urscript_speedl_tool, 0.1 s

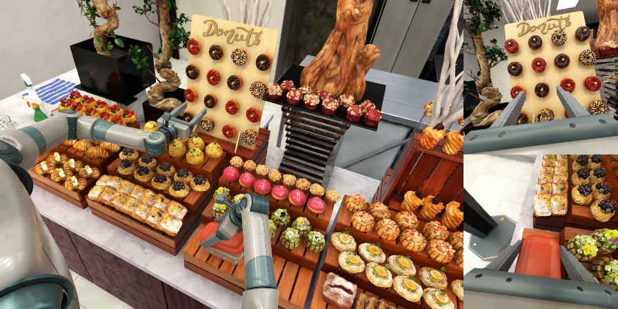R -29 882 633, -48 84 24, 43 -1 90, 97. L -125 638 1062, 43 -4 90, 90 0 -44, 82. Camera 1079, 3 64 77, 100 -5 0

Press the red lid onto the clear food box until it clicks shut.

speedl(in_tool([-0.024, -0.003, -0.006, -0.03, 0.24, 0.03]), a=5) # right
rq_move(88) # right
speedl(in_tool([0.000, 0.000, 0.000, 0.00, 0.00, 0.00]), a=5) # left
rq_move(91) # left
